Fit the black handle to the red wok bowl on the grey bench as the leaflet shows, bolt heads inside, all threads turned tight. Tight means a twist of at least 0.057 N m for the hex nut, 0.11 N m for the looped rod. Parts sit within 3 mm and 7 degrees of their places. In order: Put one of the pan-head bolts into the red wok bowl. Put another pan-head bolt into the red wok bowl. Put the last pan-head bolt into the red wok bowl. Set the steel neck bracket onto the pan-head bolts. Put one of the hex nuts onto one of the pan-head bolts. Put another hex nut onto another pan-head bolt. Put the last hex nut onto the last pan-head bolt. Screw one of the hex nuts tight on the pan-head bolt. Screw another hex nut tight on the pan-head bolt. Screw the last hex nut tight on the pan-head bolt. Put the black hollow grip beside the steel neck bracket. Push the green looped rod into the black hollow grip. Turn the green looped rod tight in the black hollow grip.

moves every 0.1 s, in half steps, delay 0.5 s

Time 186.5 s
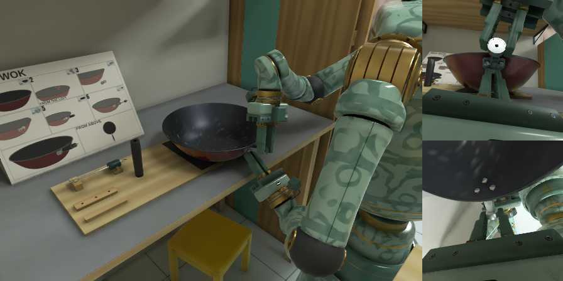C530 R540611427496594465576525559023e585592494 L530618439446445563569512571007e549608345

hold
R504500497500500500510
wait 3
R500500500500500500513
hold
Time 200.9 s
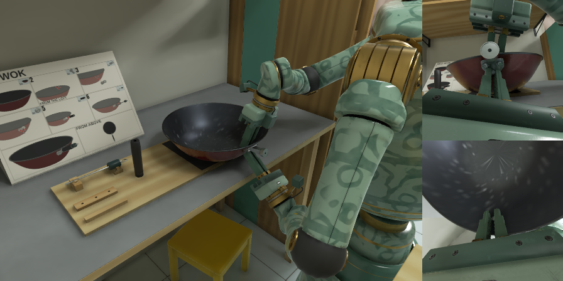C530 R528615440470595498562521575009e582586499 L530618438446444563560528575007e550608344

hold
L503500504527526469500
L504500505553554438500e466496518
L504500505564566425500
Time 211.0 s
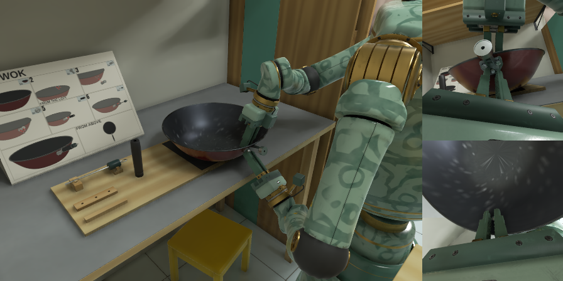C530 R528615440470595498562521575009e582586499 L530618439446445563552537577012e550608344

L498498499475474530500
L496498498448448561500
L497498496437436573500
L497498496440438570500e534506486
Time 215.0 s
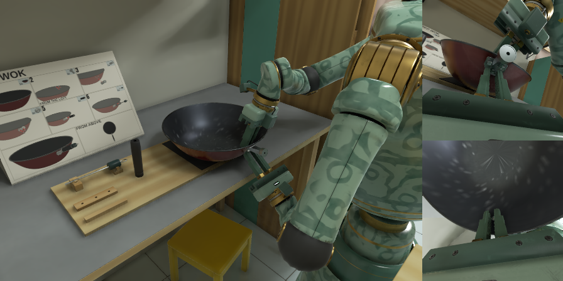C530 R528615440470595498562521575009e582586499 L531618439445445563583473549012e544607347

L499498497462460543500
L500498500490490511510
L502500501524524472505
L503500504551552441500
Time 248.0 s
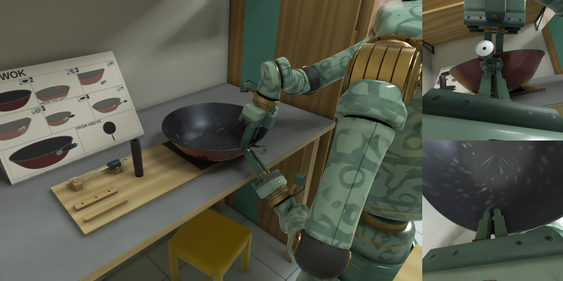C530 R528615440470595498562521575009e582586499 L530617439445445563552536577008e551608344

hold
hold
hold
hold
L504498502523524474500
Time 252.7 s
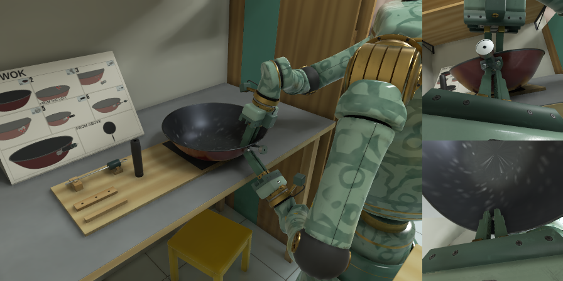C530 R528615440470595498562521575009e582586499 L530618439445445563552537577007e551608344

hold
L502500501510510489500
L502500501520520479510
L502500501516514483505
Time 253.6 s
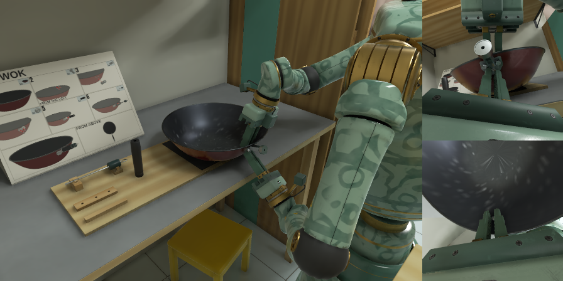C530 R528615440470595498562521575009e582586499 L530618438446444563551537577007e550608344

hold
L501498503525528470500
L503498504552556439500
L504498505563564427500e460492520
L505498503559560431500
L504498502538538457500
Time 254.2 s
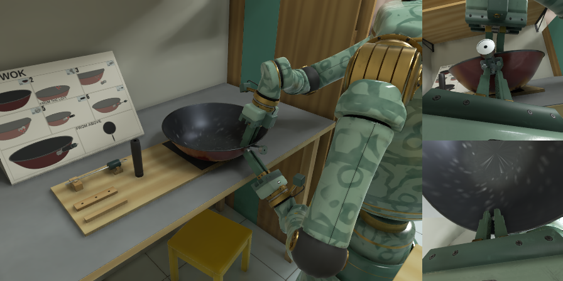C530 R528615440470595498562521575009e582586499 L530618439445444562554534577012e550608345

L502500501515514485488
hold
hold
L500498500
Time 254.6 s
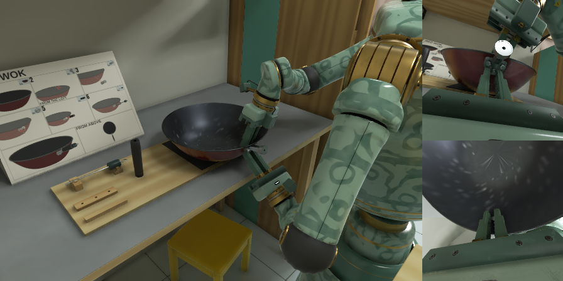C530 R528615440470595498562521575009e582586499 L530618439445445563580488559012e544607347

L500498500496498503500
L500498500490492511500
L498500499486486518500
L498500499488488514500
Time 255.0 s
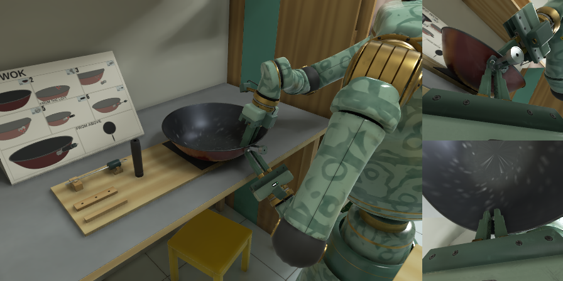C530 R528615440470595498562521575009e582586499 L531618439445445563584463540008e542607348

hold
L500498500
hold
hold
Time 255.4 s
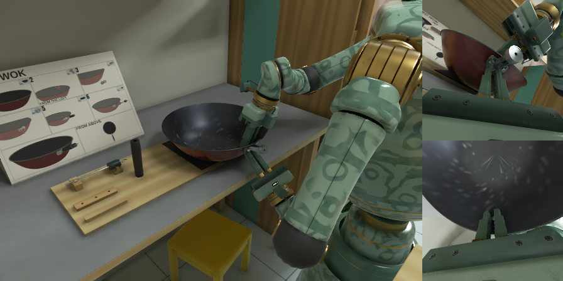C530 R528615440470595498562521575009e582586499 L531618439446445563584469545008e542606348

L500498500491488513500
L498500499482480522500
L500500500484484517500
hold
hold
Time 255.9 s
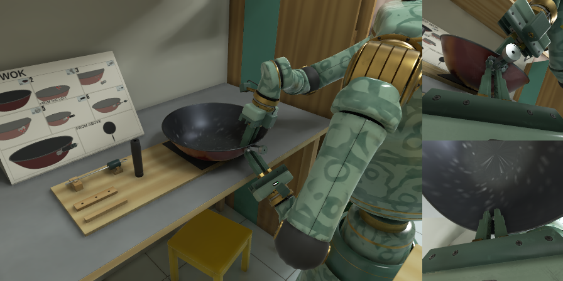C530 R528615440470595498562521575009e582586499 L531618439445445563583474549008e543607347

L500498500509510491500
L502498501516516482510
L500498500512512486504
hold
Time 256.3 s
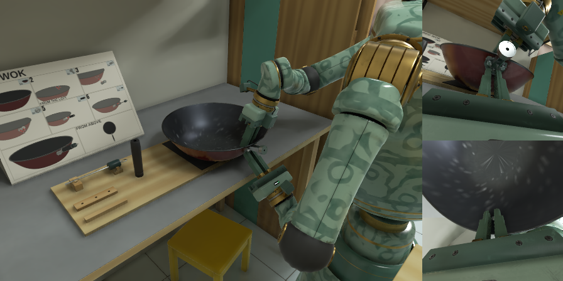C530 R528615440470595498562521575009e582586499 L530618439445445563580488559008e545607347

L503500499
hold
hold
hold
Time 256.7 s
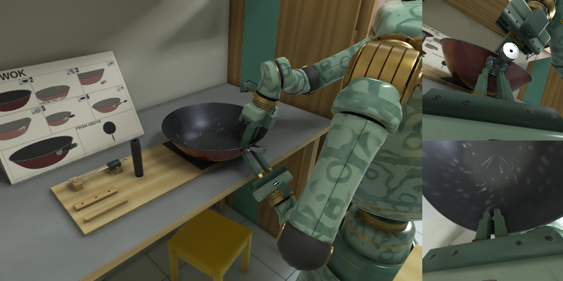C530 R528615440470595498562521575009e582586499 L530618439445445563582478553015e544607347

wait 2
L498500499482480522500e505500498
L498500499461460545500
L499500497453452555500
L497498496458456550500
L499498497473472531500
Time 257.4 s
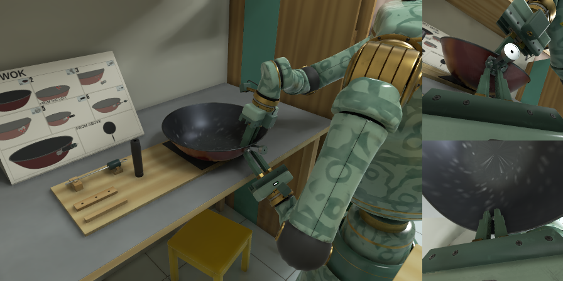C530 R528615440470595498562521575009e582586499 L530618439445445563582477552012e544607347

L501500498490490511488
L500500500
L500498500500500500500
hold
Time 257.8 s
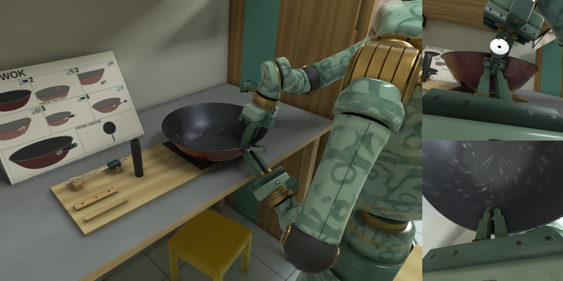C530 R528615440470595498562521575009e582586499 L530618439445445563570512571012e547608346

L500498500499498502500
L500500500488488514500
L498498499481480524500e506502497
L500498500484484517500
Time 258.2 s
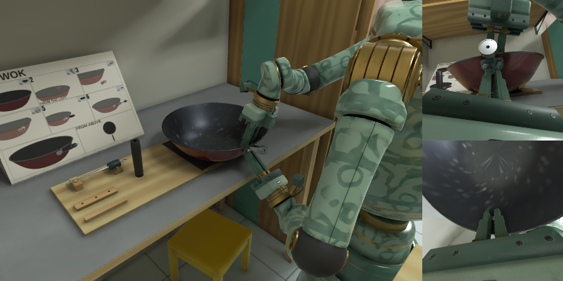C530 R528615440470595498562521575009e582586499 L530618439445445563557530576007e550608345

L500498500
hold
L500500500499500502500
hold
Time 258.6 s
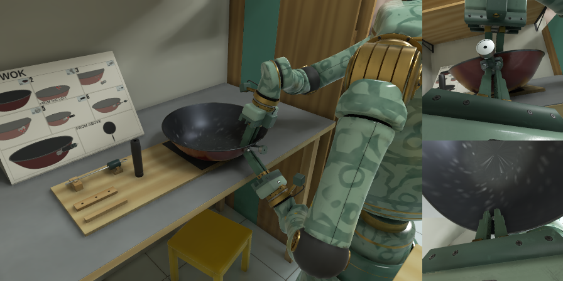C530 R528615440470595498562521575009e582586499 L530618439445445563551538577007e550608344

hold
L500498500494494508500
L500498500488488514500
L500498500491490509500
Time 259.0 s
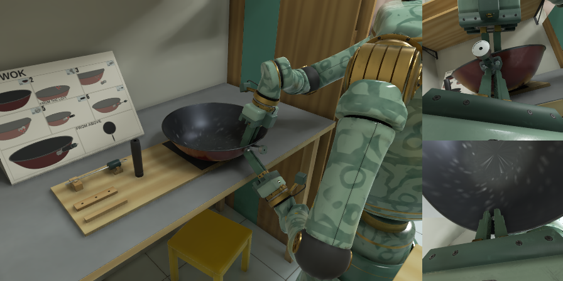C530 R528615440470595498562521575009e582586499 L530618439445445563545544578007e551608344

L500498500496496503500
hold
hold
L502500501515514485500
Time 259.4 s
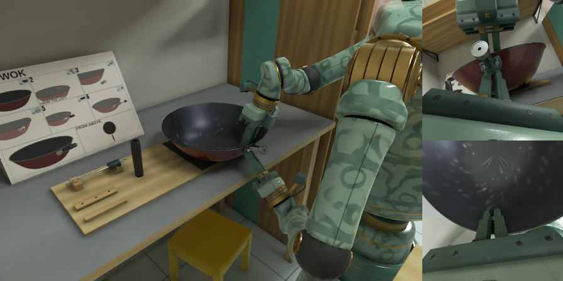C530 R528615440470595498562521575009e582586499 L530618438446445563541548578007e551608344

L504500502527528469510
L502500501521522477505
hold
L502500501501500498500
hold
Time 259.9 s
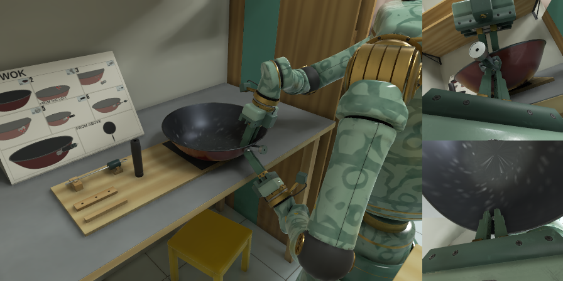C530 R528615440470595498562521575009e582586499 L529617438445445563538551577007e552608343

hold
hold
R502498501500500500511 L503502495
L507506490501502498500
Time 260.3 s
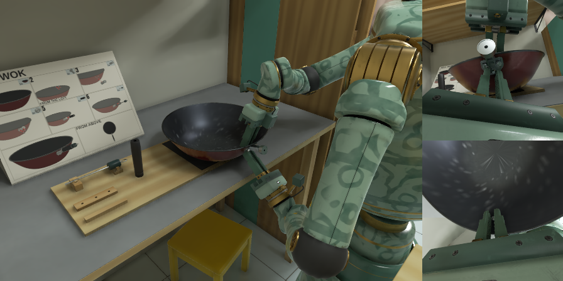C530 R528615440470595498562521575009e582586499 L530618439446444563554534577012e550608344

L508508489512512486500
R500498500 L506508489524526472500e482496504
R496496503 L502506492538540457500e470492509
R495494504499500502500 L497504494549550445500e467492512
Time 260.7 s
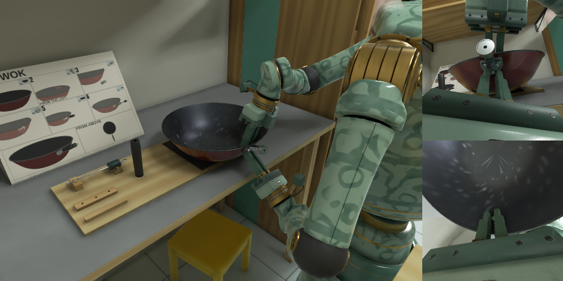C530 R528615440470595498562521575009e582586499 L530618439445445563554534577012e550608344

R496488500495498509500 L495502497555554439500
R496484495492494519500 L495502497553556438500
R497484489489492526500 L495502497553556438500
R499484484488492527500 L496500495555556439500e467488516
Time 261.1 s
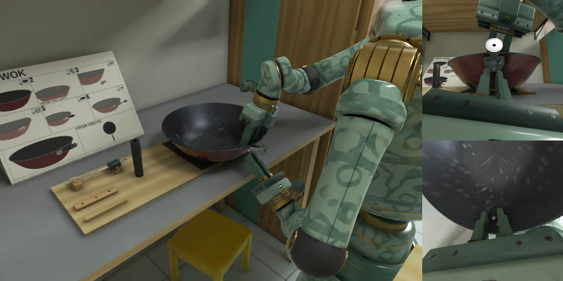C530 R528615440470595498562521575020e582586499 L531620436445445563568515572012e549608344

R499486488491494522500 L497494494556556437500
R499490493494496515500 L498486490556556437500
R502496496 L501478485553554438500
L500472482550552443500
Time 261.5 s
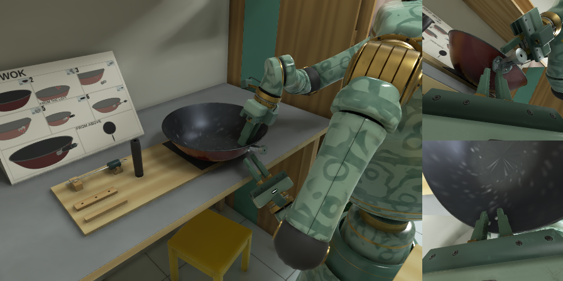C530 R527612440461592493558530576020e583587500 L530620436445445563583457535012e542606347

L500476491537536460500e473482504
R500500500 L499484502519518481500
hold
L501498503501502498500
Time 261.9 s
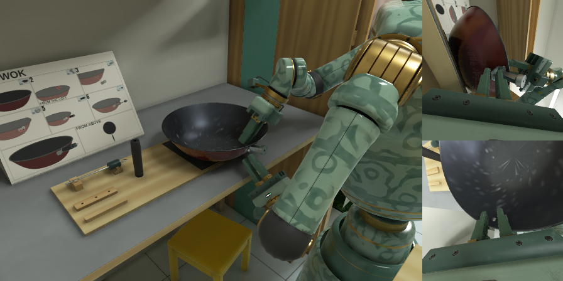C530 R527610438449585486550542576020e588591503 L529619434445445563555420478012e536603349

L502498501500500500500
L500498500
hold
hold
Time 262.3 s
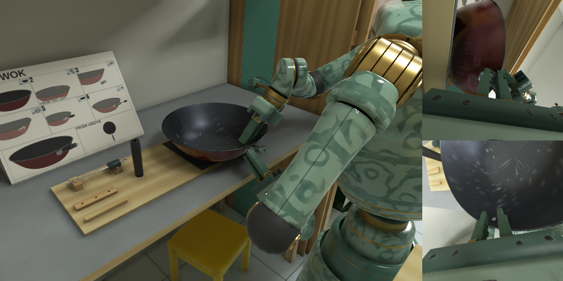C530 R527610438449585486550542576020e588592503 L529615432445445563526417450012e530599349

hold
R500500500
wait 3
L501498503
L500498504
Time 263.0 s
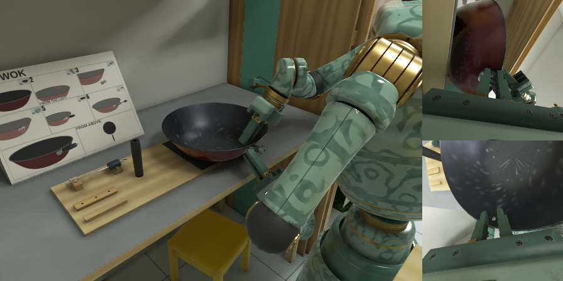C530 R527610438449585486550542576020e588592503 L529614433445445563525417450012e530599349

L500498504
L499498502
hold
hold
L502500501500500500488
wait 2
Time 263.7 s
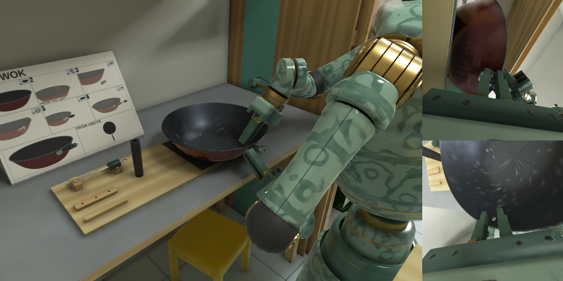C530 R527610438449585486550542576020e588592503 L529614433445445563525417450012e530599350

hold
hold
L500498500
hold
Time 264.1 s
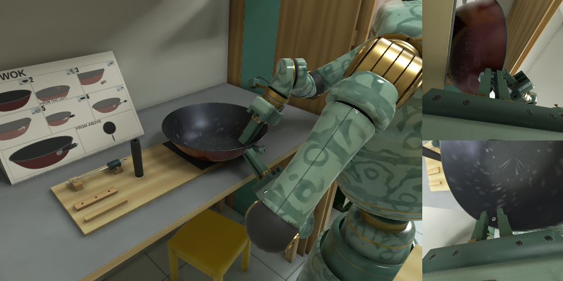C530 R527610438449585486550542576020e588592503 L529614433445445563525417450008e530599350

hold
L499498502
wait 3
R499506497500502500494
R498512495
R501510494
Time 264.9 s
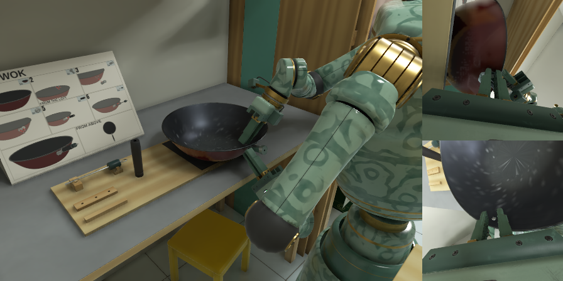C530 R527610438449585486550542576020e588592503 L529614434445445563525417450008e530599350

R503504495
R504502497
hold
hold
R500500500500500500495
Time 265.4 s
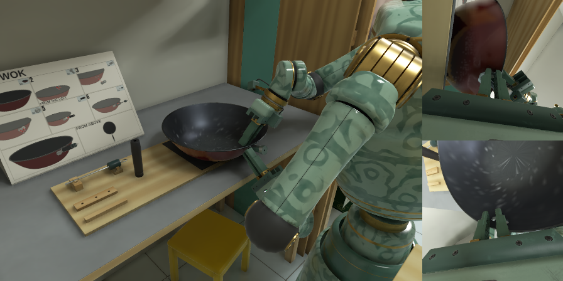C530 R527612437449585487551542575014e588592502 L529614434445445563525417450008e530599350

hold
hold
hold
R500500500500500500497
R500500500500500500507
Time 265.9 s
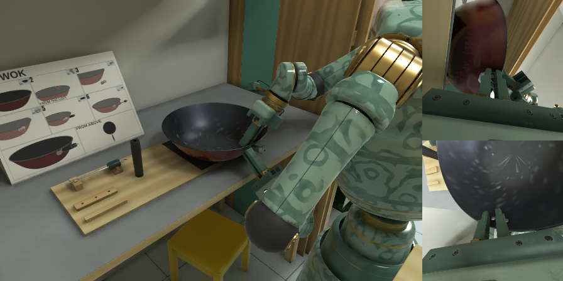C530 R527612437449585487551542575013e588592502 L529614434445445563525417450008e530599350

hold
hold
hold
hold
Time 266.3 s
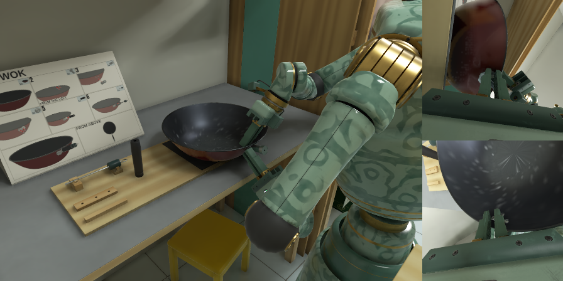C530 R527612437449585487551542575009e588592502 L529614434445445563525417450008e530599350

R502500501500500500504
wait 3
L500500500500500500510
L500500500500500500504
hold
hold
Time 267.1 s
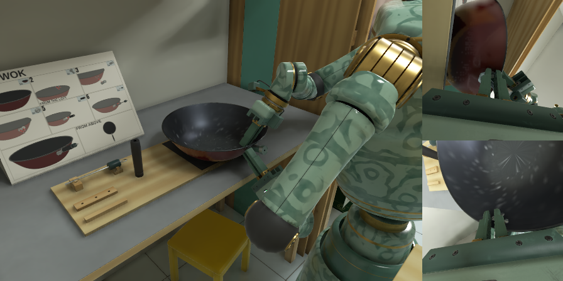C530 R527612437449585486551543575009e589592502 L529614434445445563525417450008e530599350

hold
hold
hold
hold
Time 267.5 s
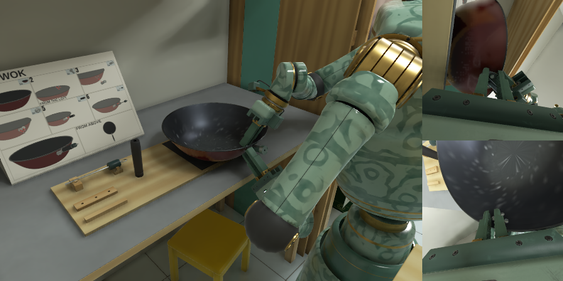C530 R527612437449585486551542575009e589592502 L529614434445445563525417450012e530599350

hold
L500498500
hold
L500498500
L499498502
hold
L499498502
hold
L499498502
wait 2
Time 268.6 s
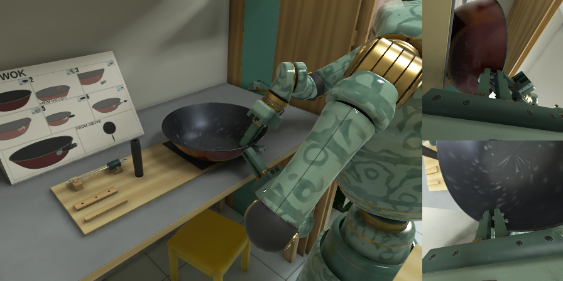C530 R527612437449585486551542575009e589592502 L528614434445445563525417450012e529599350

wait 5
L503500499519516481500
L504502500536530462500
L504502500527524471500
L503502499505506494488
L501500498483484520500
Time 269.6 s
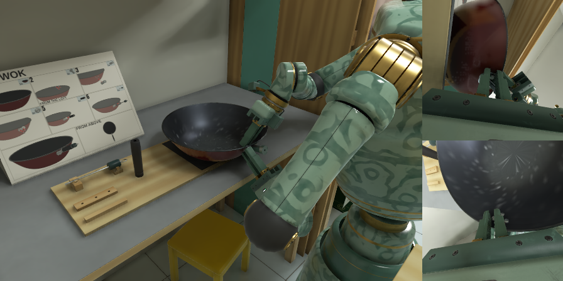C530 R527612437449585486551542575009e589592502 L528614434445445563525417450012e529599350

L501498498464464538500
L501496498457456547500
L501496498458458546500
L501496498473474529500e506500492
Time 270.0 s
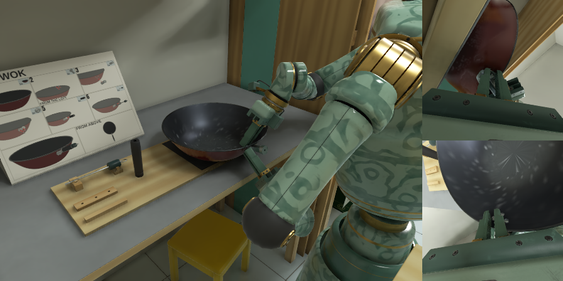C530 R527612437449585486551542575009e589592502 L529614434444444562502425434012e529599352

L501498498495494506510
L500500500518518482505
L499502502536534462500
L498502504544542451500
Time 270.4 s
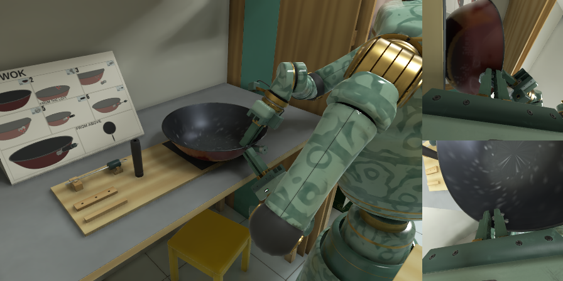C530 R527612437449585486551542575009e589592502 L529614434445444562538417460007e531600349

L501502503540542453500
L500500500526526473500
L500500500505506494488
L500498500484484518500
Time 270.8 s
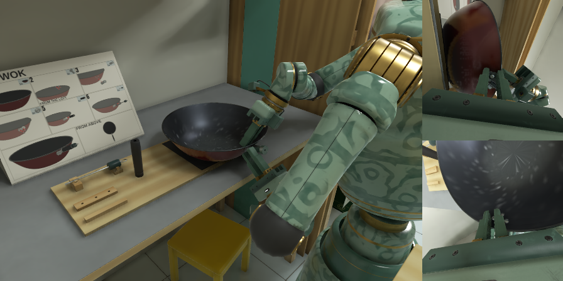C530 R527612437449585486551542575009e589592502 L529614434445444562537417458012e532600349

L501496498466464539500e510502489
L501496498457456547500
L503496499458458546500
L501498498473474529500
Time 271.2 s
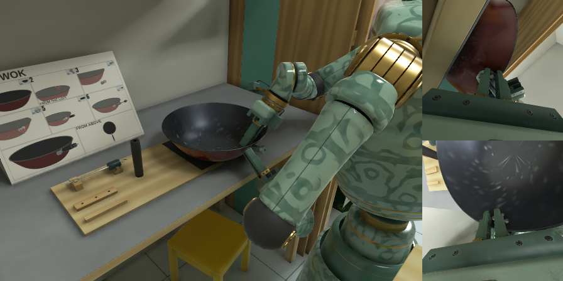C530 R527612437449585486551542575009e589592502 L529614434445444562503424435012e529599352

L500500500495494506510
L500500500516518482504
L501500503536536462500
L501502503543542453500
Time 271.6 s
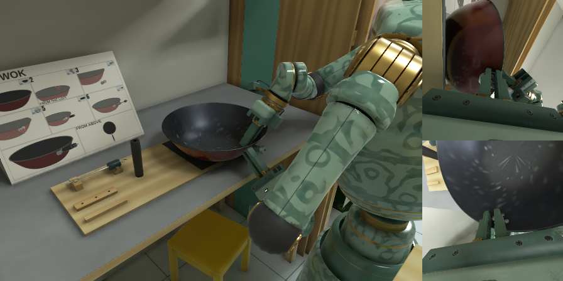C530 R527612437449585486551542575009e589592502 L529614434445445562538417460008e531600350

L501502503540540453500
L499500502527526471500
L500500500506506492488
L501498498484484518500e500500496
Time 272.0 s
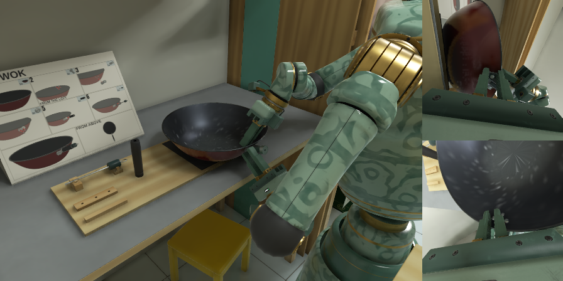C530 R527612437449585486551542575009e589592502 L529614434445444562537417458012e532600348

L501496498465466540500
L501496498457456547500
L502496496460456547500
L501498498473474529500
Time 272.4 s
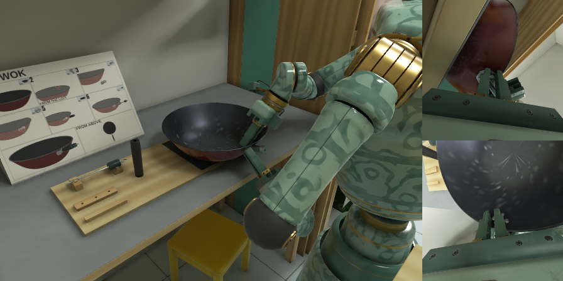C530 R527612437449585486551542575009e589592502 L529614434445444562502425434008e529599352

L501500498495494506510
L500500500517516480505
L499502502534536461500
L498502504543544453500e476494524
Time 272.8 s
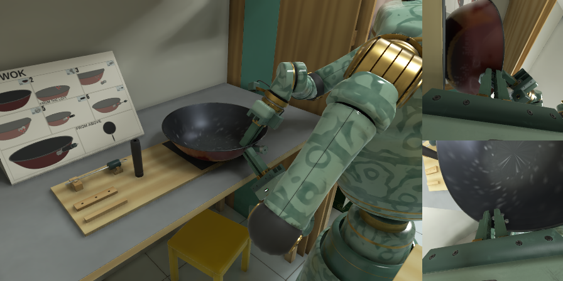C530 R527612437449585486551542575009e589592502 L529614434444445562538417460007e531600349

L499502502542542454500
L501500503527526471500
L502500501505506494488
L501498498483482520500
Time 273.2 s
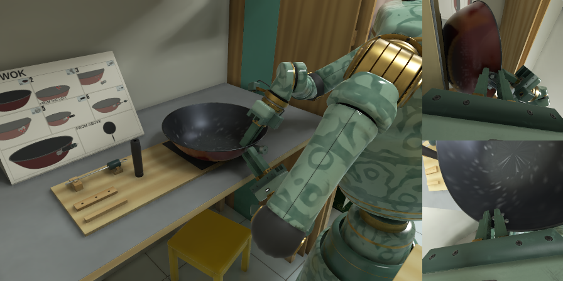C530 R527612437449585486551542575009e589592502 L529614434444445562536417458012e532600348

L502498496466464539500
L502496496457456547500
L502496496458458546500
L501498498473474529500
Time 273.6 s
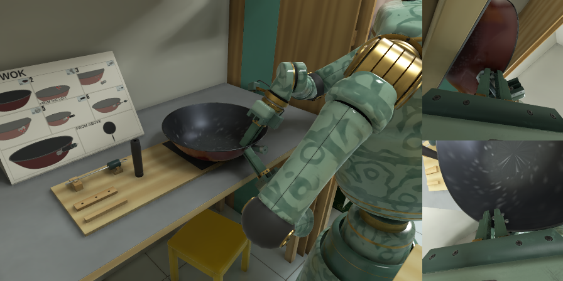C530 R527612437449585486551542575009e589593502 L529614434445445562502425434008e528599352

L501500498494494508510
L500502500516516482504e489496512
L501500503537534460500
L500500504544544451500
